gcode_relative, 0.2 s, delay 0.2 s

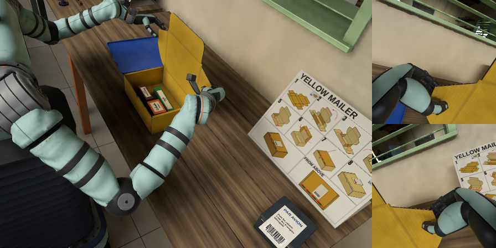R 603 -180 207, 24 87 -42, 96 -27 0, 12, tips 13 27 104, 18 51 105, 4 52 105. L 600 195 208, 26 -87 -42, -96 -28 0, 27, tips 13 -19 105, 17 -59 105, 3 -59 105. Base. Camera 121 -766 776, 41 58 -70, 87 -47 12

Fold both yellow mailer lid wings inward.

T1 G91 G1 X0.0 Y0.0 Z0.0 A0.0 B0.0 C0.0 S0.0
T1 M100 (thumb) -0.9 2.2 0.0
T1 M100 (index) 0.0 -3.8 0.1
T1 M100 (middle) 0.0 -2.6 0.1
T2 G91 G1 X0.0 Y0.0 Z0.0 A0.0 B0.0 C0.0 S13.8
T2 M100 (thumb) 0.1 -2.8 0.0
T2 M100 (index) 0.0 2.0 0.0
T2 M100 (middle) 0.0 2.8 0.0
